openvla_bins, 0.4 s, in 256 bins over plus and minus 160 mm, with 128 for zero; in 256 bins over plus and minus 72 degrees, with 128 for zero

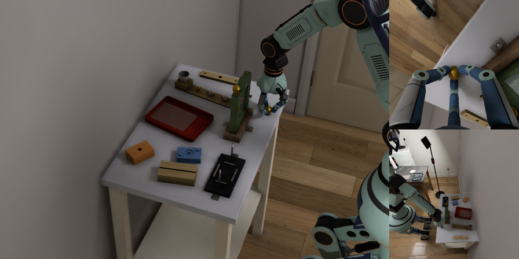R 244 -71 1982, -1 73 68, -98 -15 14, 20, tips 0 -17 146, 16 9 146, -16 9 146. Base. Camera 1315, 1 -74 -68

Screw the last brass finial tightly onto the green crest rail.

128 125 125 128 128 128 7 128 128 128 128 128 128 128 128 128 128 128 128
